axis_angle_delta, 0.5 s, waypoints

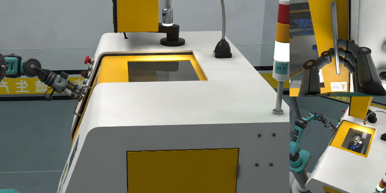R 350 475 1171, 83 -1 -56, 2 100 0, 0, tips 0 -11 121, 19 7 122, 0 5 122, -19 2 122. Camera 529 -1418 1871, 5 94 -35, 100 -5 -1

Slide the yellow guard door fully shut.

position: -0.2 0.6 0.0; rotation: -0.46 0.45 0.76 0.8; gripper: 0.0; thumb: 0.0 1.8 -1.0; index: 0.0 -0.8 -0.3; middle: 0.0 -1.0 -0.5; ring: 0.0 -0.3 -0.2
